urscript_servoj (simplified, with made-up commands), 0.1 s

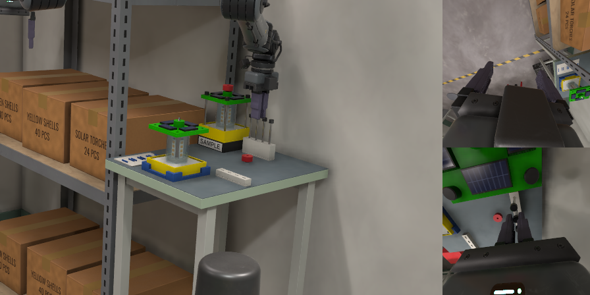R joints 0 -2 27 75 7 -74 116, 369 -407 902, 0 0 -100, 51 -86 0, 12. L joints -3 -9 18 107 -34 -103 15, 392 279 1072, 0 0 -100, 0 -100 0, 94. Torso joints 736. Base. Camera -1610 219 1339, 94 -25 -25, -24 -97 8
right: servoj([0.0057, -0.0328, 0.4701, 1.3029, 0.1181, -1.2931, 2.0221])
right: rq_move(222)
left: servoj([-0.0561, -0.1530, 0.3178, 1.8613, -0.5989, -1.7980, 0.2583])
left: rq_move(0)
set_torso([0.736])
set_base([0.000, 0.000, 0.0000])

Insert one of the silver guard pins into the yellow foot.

right: servoj([-0.0193, -0.0393, 0.4573, 1.4026, 0.1351, -1.3678, 2.0154])
right: rq_move(254)
